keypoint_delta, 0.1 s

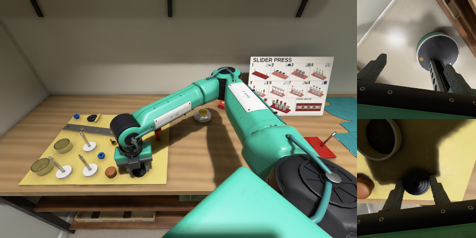R -144 501 284, -1 100 0, 98 1 21, 48. L -459 197 -61, 0 100 0, 80 0 61, 110. Base. Head -37 42. Camera 525, 0 67 75, 100 0 0

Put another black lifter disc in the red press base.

R511479509510500503489499498 L500500500 B500500500 E501500
